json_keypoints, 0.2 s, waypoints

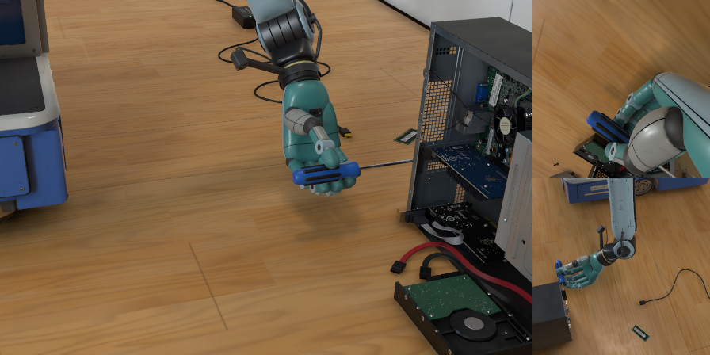R 439 625 90, 100 5 -6, -6 -4 -100, 18, tips 19 38 148, 26 74 149, 5 73 149, -16 73 145, -33 70 130. Camera 1283 237 573, -83 29 -47, 32 95 3
{"arm": {"points": [319.2, 618.6, 96.4, 439.9, 625.8, 108.3, 437.8, 624.2, 70.7], "thumb": [18.6, 38.4, 147.9], "index": [25.6, 74.4, 148.9], "middle": [5.1, 73.2, 149.5], "ring": [-15.9, 72.6, 144.7], "little": [-32.6, 70.2, 129.9]}}

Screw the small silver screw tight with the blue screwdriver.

{"arm": {"points": [324.8, 614.5, 108.8, 444.4, 626.5, 99.4, 440.5, 625.9, 76.9], "thumb": [17.4, 57.4, 141.9], "index": [24.2, 63.2, 145.4], "middle": [5.1, 66.1, 146.2], "ring": [-15.4, 71.3, 144.2]}}
